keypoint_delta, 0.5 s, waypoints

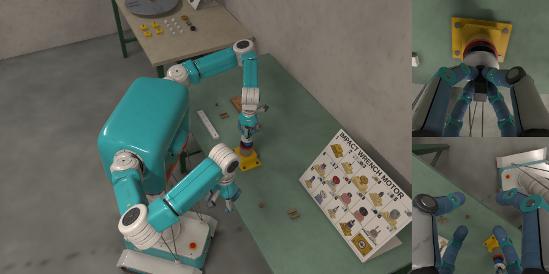R 38 996 645, 0 100 0, -31 0 95, 51, tips 0 -32 123, 33 0 123, 0 32 123, -33 0 123. L 160 1160 1100, 1 100 0, 97 -1 -26, 11, tips 0 12 123, 13 0 123, 0 -13 122, -12 0 123. Base. Camera 1329, -1 73 68, 100 2 0

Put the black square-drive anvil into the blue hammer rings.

R500500500501500495498500504i499500500m500500500r500500500 L499508500491500503513500497t500489494i485502492m500514492r516502491 B500500500
